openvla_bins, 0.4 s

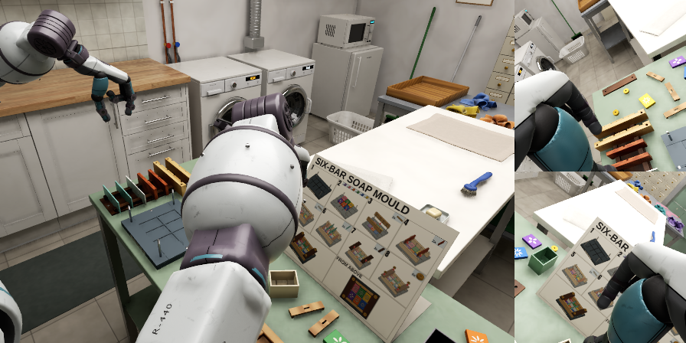R 59 58 760, -4 86 51, 65 -37 67, 26, tips 22 24 153, 23 87 155, 9 54 93. L -407 -172 994, -4 86 51, -65 37 -67, 29, tips 22 -24 153, 22 -91 155, 8 -55 92. Base. Camera 728, 4 -86 -52

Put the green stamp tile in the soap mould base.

128 128 128 128 128 128 30 128 129 128 128 125 128 128 128 129 128 128 128 128 128 128 34 128 118 127 129 135 127 128 128 126 125 90 137
